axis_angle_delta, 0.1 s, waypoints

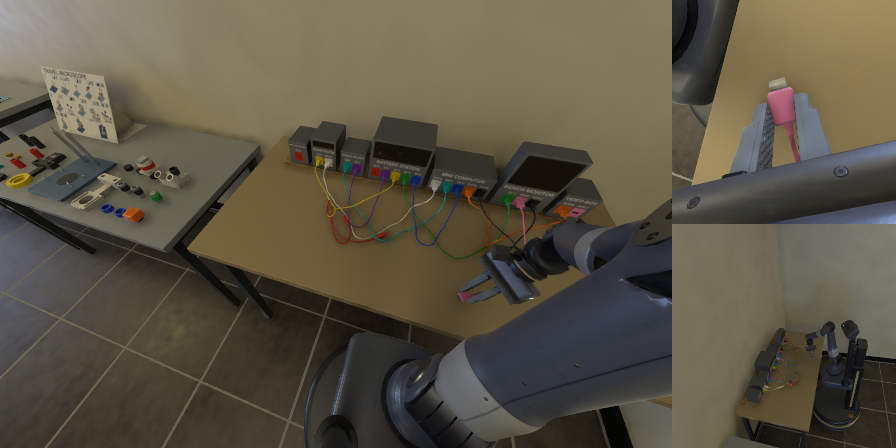R 303 -74 54, -27 43 -86, 86 51 -1, 20. Base. Camera 12 176 593, 58 19 -79, 31 -95 0

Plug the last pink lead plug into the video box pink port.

position: 0.7 -0.9 2.2; rotation: -0.30 -0.91 0.29 0.1; gripper: 0.0
